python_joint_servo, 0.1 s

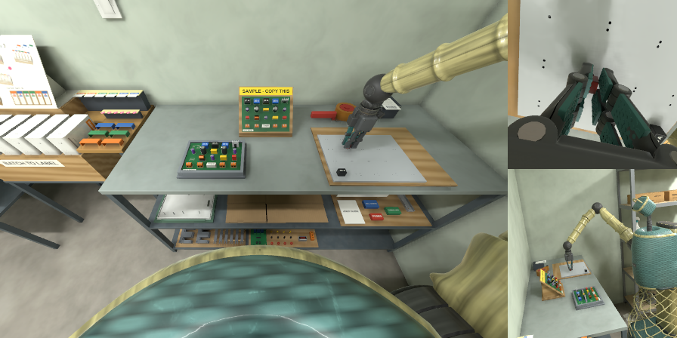R joints 150 37 1 109 -47 -47 111, 668 -457 56, -1 -1 -100, -100 8 0, 11. Torso joints 509. Base. Camera 128 -7 553, 65 -5 -76, -7 -100 0
arm.servo_j([2.618, 0.645, 0.021, 1.896, -0.825, -0.824, 1.942])
arm.gripper.move(0.011)
torso.move(0.509)
base.move(0.000, 0.000, 0.000)

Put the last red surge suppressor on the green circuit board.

arm.servo_j([2.646, 0.642, 0.033, 1.899, -0.815, -0.857, 1.946])
arm.gripper.move(0.000)
